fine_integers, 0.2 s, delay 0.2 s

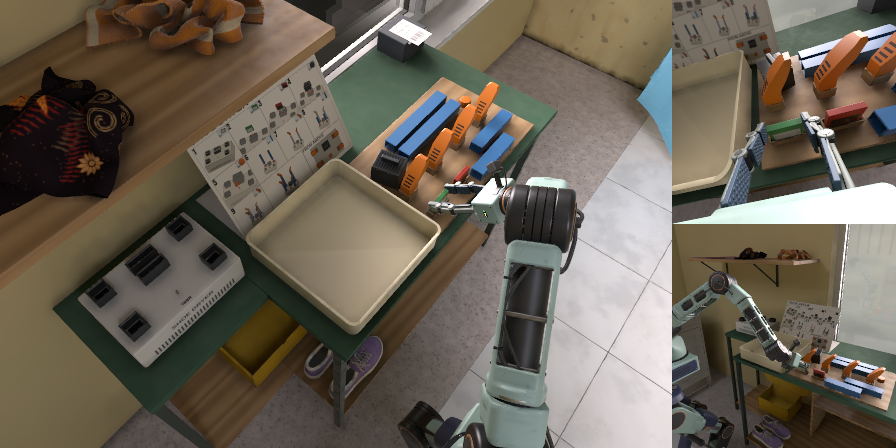R 424 -502 67, 78 0 -63, 0 -100 0, 59. Base. Camera 148 240 1095, 35 -41 -84, -76 -65 0
42441,-50219,6656,-28311,-63,-13593,5863,0,0,0

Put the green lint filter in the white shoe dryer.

42476,-50186,8457,-28319,-58,-13593,4817,6,3,0
